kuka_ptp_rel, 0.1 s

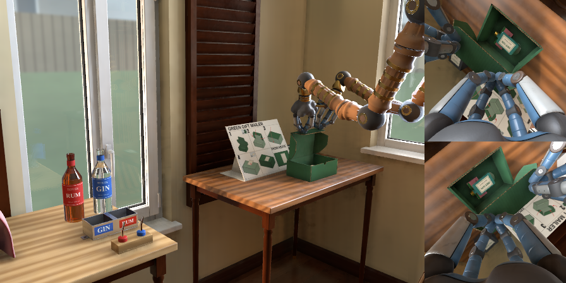R joints -18 19 24 97 14 -101 -11, 724 -156 258, 24 35 -90, 95 12 30, 8, tips 0 -13 178, 10 0 178, -1 14 179, -9 0 179. L joints -22 21 8 92 14 -94 5, 725 -15 258, 24 -35 -91, -94 14 -30, 4, tips 0 12 179, 11 0 179, 0 -11 180, -10 1 180. Torso joints 616. Base. Camera -478 1715 623, 72 -66 -21, -67 -74 1

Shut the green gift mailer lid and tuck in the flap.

R: PTP_REL {A1 1.09, A2 1.15, A3 -0.35, A4 -0.35, A5 0.52, A6 -1.85, A7 -2.72}
R: GRIP(0.0)
L: PTP_REL {A1 0.88, A2 0.93, A3 -0.14, A4 -0.01, A5 1.00, A6 -1.83, A7 -2.75}
L: GRIP(0.0)
L: SET_thumb({thumb_x 0.0, thumb_y -1.5, thumb_z -1.1})
L: SET_index({index_x -2.4, index_y 0.0, index_z -1.7})
L: SET_middle({middle_x 0.2, middle_y 2.3, middle_z -1.6})
L: SET_ring({ring_x 2.0, ring_y 0.0, ring_z -1.5})
